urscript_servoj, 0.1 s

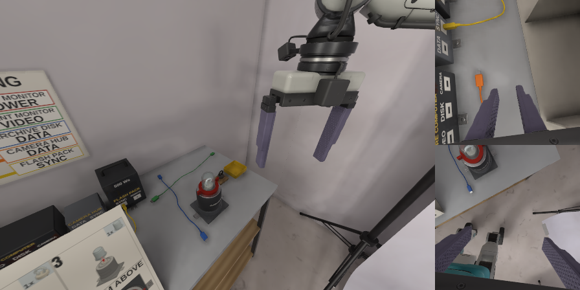R joints 144 43 -114 101 -50 98 -127, 386 -211 1210, 0 0 -100, 0 -100 0, 128. L joints 100 98 -117 100 -75 62 -60, 369 476 886, 21 -31 -93, -82 -57 0, 32. Torso joints 399. Base. Camera 159 -14 1392, 85 -13 -51, -16 -99 0
servoj([2.5116, 0.7475, -1.9840, 1.7708, -0.8761, 1.7145, -2.2119]) # right
rq_move(0) # right
servoj([1.7496, 1.7144, -2.0368, 1.7514, -1.3095, 1.0744, -1.0420]) # left
rq_move(192) # left
set_torso([0.399])
set_base([0.000, 0.000, 0.0000])

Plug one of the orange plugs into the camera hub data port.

servoj([2.5109, 0.7467, -1.9842, 1.7696, -0.8762, 1.7144, -2.2124]) # right
servoj([1.7435, 1.6860, -2.0436, 1.7238, -1.2950, 1.0604, -1.0451]) # left
set_base([0.000, 0.000, -0.0001])
